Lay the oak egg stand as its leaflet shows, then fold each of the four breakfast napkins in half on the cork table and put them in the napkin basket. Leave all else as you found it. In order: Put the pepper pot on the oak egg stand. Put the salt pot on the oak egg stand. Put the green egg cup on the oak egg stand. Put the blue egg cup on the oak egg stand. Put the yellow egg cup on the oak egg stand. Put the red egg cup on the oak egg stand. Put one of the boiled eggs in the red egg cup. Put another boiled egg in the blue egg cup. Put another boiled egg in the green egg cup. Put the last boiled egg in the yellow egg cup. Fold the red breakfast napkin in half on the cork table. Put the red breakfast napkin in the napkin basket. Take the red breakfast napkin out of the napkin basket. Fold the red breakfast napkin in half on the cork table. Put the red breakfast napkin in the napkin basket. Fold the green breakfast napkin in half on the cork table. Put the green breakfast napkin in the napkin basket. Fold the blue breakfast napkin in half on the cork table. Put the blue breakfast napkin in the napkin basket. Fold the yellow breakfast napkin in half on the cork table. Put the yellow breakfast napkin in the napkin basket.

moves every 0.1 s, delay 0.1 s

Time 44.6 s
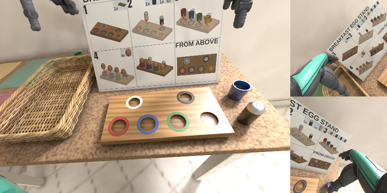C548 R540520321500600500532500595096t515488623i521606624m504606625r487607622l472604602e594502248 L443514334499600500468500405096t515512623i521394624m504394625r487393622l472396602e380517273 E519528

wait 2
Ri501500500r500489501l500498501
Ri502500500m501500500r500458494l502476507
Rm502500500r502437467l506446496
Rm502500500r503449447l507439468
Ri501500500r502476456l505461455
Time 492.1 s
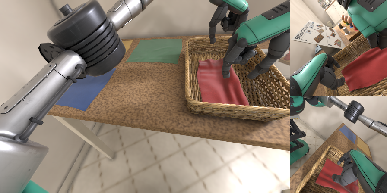C547 R544548307500600500403500522021t515522624i515572626m506543574r490540566l478540559e608519233 L553547349500600501403499523021t515478624i515428625m507457574r490460566l479461559e470519305 E522528

R466497516 L464497516
R477498510 L476498511501500500500
R491499503 L491499504
hold
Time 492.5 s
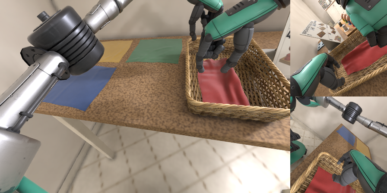C547 R533546313500600500403500522021t515522624i515572626m506543574r490540566l478540559e602516242 L541546355501600503403500523021t515478624i515428625m507457574r490460566l479461559e458520309 E522528

hold
hold
L499500500
R494500502t500496500i500504500 L493499502t500505500i500495500
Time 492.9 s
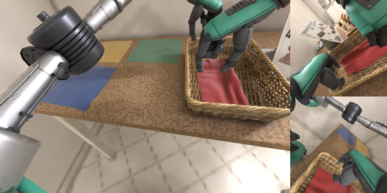C547 R532546313500600500403500522021t515522624i515572626m506543574r490540566l478540559e601516242 L541546355501600503403500523021t515478624i515428625m507457574r490460566l479461559e458520309 E522528

R481499508t500491500i500509500 L480498509501500500500t500511500i500489500e484498502
R469498514t500486500i500514500 L467498515502500499500t500514500i500486500
R464498516 L461499517502500499500
R463499516e475494521 L462501516
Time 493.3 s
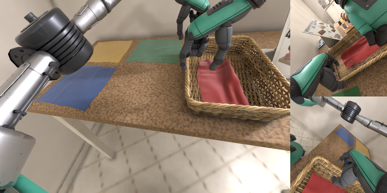C547 R523546317500600500403500522037t515511625i515583626m506543574r490540566l478540559e596516248 L531546360501600506403500523038t515490624i515416625m506457574r490460566l479461559e452520310 E522528

R464501515e474495520 L463502514502499500500
R465503514501499500500e473497519 L463504513502498500500
R465506513501497500500e472501519 L462506513502497500500
R465508512501496500500e471502518 L462508513502496500500
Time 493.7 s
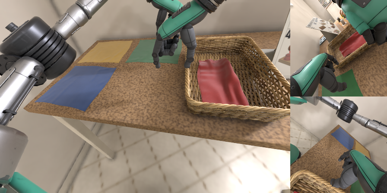C547 R508547324500600500402500521043t515507624i515586626m506543574r490540566l478540559e585514257 L515547367502600508402500521043t515493624i515414625m506457574r490460566l479461559e440522311 E522528

R465512512500496500500e470503516 L462511512503496500500
R467511511500497500500 L465510511503497500500
R471511509501497500500 L469509509502497500500
R477508507501497501500 L475508507501497500500
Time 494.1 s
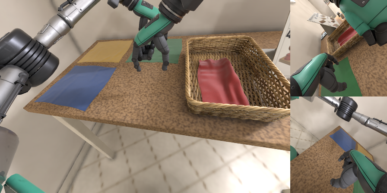C547 R493552329500600499401501515043t515507624i515586626m506543574r490540566l478540559e572515264 L500552372502599513401500515043t515493624i515414625m506457574r490460566l479461559e427525310 E522528

R483506505501498501500 L481506505501498500500
R489504503501499500500 L488504503501499500500
R495502501
R499500500 L499500500
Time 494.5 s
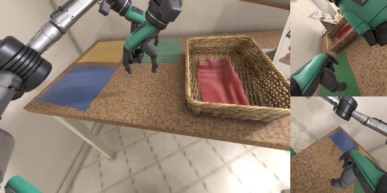C547 R487554331500600500401500513043t515507624i515586626m506543574r490540566l478540559e564517268 L492554374502599514401500513043t515493624i515414625m506457574r490460566l479461559e421527309 E522528

hold
hold
B501500500
B504502499
L500499500 B509505497
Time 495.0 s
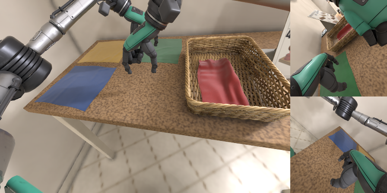C547 R487554331500600501401500513043t515507624i515586626m506543574r490540566l478540559e564518268 L492554374501599514401500513043t515493624i515414625m506457574r490460566l479461559e421527309 E522528

B514508495
B519510493
B523512492
B526514491
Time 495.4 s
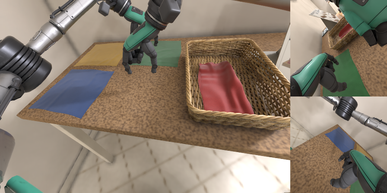C547 R487554331500600501401500513043t515507624i515586626m506543574r490540566l478540559e564517267 L492554374501599514401500513043t515493624i515414625m506457574r490460566l479461559e421527307 E522528

B529516490
B531517489
B532517489
B532517489
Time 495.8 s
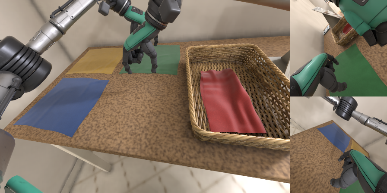C547 R487554331500600501401500513043t515507624i515586626m506543574r490540566l478540559e564517266 L492554374501599514401500513043t515493624i515414625m506457574r490460566l479461559e421527306 E522528

B532517489
B530516489
B527515491
B523513492
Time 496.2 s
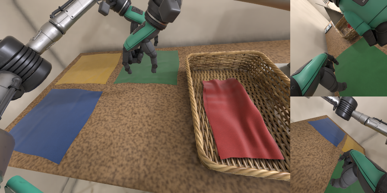C547 R487554331500600500401500513043t515507624i515586626m506543574r490540566l478540559e564517266 L492554374501599514401500513043t515493624i515414625m506457574r490460566l479461559e421527306 E522528

B520511493
B515508495
R500499499 B510505497
hold
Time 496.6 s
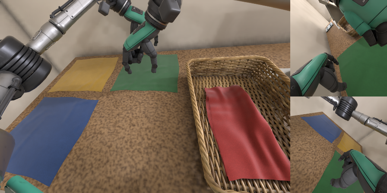C547 R487555331500600500401500513043t515507624i515586626m506543574r490540566l478540559e564517267 L492554374501599514401500513043t515493624i515414625m506457574r490460566l479461559e421527307 E522528

hold
hold
hold
hold
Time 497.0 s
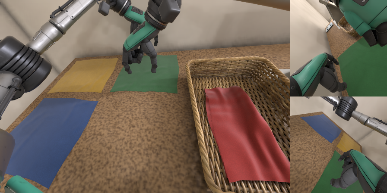C547 R487554331500600501401500513043t515507624i515586626m506543574r490540566l478540559e564517268 L492554374501599514401500513043t515493624i515414625m506457574r490460566l479461559e421527309 E522528

hold
hold
R500502500t500498500i500502500 L500501500
R499505501500501500500 L501505501500501500500t500502500i500498500
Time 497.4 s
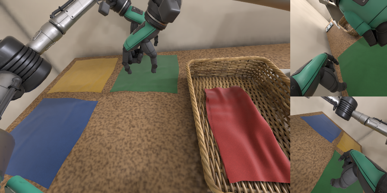C547 R487554331500600501401500513043t515507624i515586626m506543574r490540566l478540559e564517268 L492554374501599514401500513043t515493624i515414625m506457574r490460566l479461559e421527309 E522528

R499508502500502500500 L502509502500502500500
R499509502500502500500 L503510502500502500500t500501500
R499511503500502500500 L503512502500502500500
R499513503500502500500 L503513503500502500500
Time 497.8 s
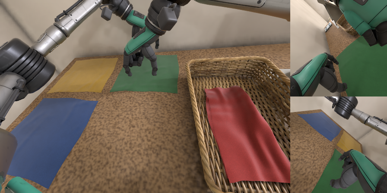C547 R486558332500600500401500515046t515505624i515588626m506543574r490540566l478540559e564519268 L493558375502599514401500515045t515495624i515412625m506457574r490460566l479461559e422528309 E522528

R499514503500503500500 L503514504500503500500
R499514503500503500500 L503514503500503500500
R499514502500502500500 L502515502
R499514501 L502515501501501500500
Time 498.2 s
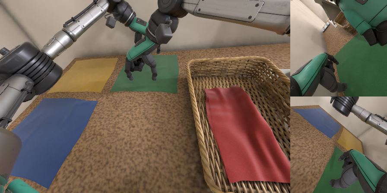C547 R486564334500600500402500519046t515505624i515588626m506543574r490540566l478540559e563522268 L494565377502599513402500519045t515495624i515412625m506457574r490460566l479461559e425531310 E522528

R500512501 L501513501
R500510500e501502500 L500511500
R500508499 L500507500
R500505499 L499505500
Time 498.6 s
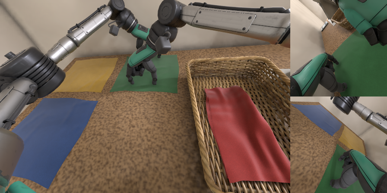C547 R486569334500600500402500519046t515505624i515588626m506543574r490540566l478540559e563524269 L495570377502599514402500520045t515495624i515412625m506457574r490460566l479461559e425534310 E522528

R500502500 L500503499
Rt500503500i500498500 L500501499
Rt500508500i500493500m500500497r500500498l501500498
Rt500510500i500491500r500500497
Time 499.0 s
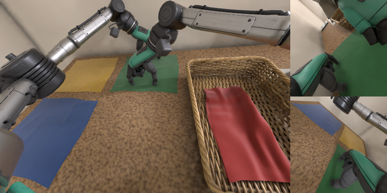C547 R486570334500600500402500519045t515506624i515588626m506543574r490540566l478540559e564524269 L495571377503599514402500519045t515495624i515412625m506457574r490460566l479461559e425534310 E522528

Rt500508500i500492500m500500497l501501497
Rm500500497r500500497
Rm500500497r500500497l500500498
Rt500504500i500495500m500500497l500500498 L500501500t501497500i501504500
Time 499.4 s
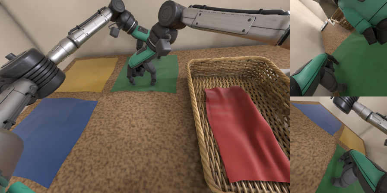C547 R486570334500600500402500519037t515512624i515584626m506543570r490540562l479540556e564524269 L495571377503599514402500519045t515495624i515412625m506457574r490460566l479461559e425534310 E522528

Rt501509499i501490499m500500497r500501498l500500498 Lt500494500i500506500
Rt501511499i501488499m500500497r500501498l500501498
R500502500t501512499i501488499m500500497r500501497l500501498 Lt500494500i500506500
Rt501510499i501489499l500501498 Lt500495500i500506500
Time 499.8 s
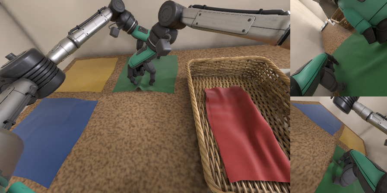C547 R486570334500600500402500519025t515519624i515576625m506543566r490541559l479541553e564524269 L495571377503599514402500520040t515491624i514415625m506457574r490460566l479461559e425534310 E522528

Rt500509499i501490499m500501498r500501498l500501498 Lt501495500i501506500
Rt500508499i501490499 Li501506500
Rt500506499i501491499m500501498r499501499 Lt501496500
Rt500506499i500491498r499501499 Lt500496500i500505500
